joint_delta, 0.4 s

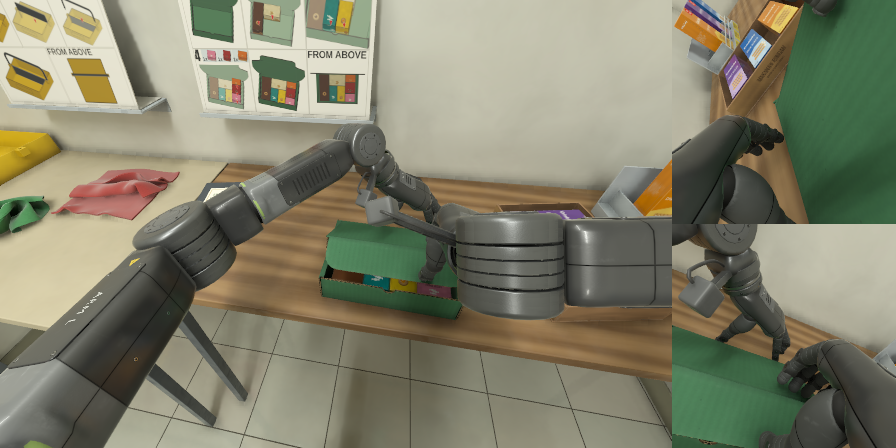R joints 113 32 -93 130 53 -95 114, 468 -63 143, 23 14 -96, 95 -25 19, 51, tips 15 14 124, 21 80 125, 4 80 125, -12 80 121, -27 82 110. L joints 88 11 -70 59 90 -66 -47, 630 -36 53, 17 1 -98, -7 100 0, 96, tips 15 12 123, 21 -106 124, 4 -106 125, -13 -107 122, -28 -105 102. Torso joints 187. Base. Head 11 34. Camera 161 16 475, 72 16 -68, 18 -98 -3

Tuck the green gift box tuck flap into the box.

R482460405530319447574499t500500500i500500500m500500500r500499500l500500500 L501499500498500500499500t500500500i500500500m500500500r500500500l500500500 B500500500
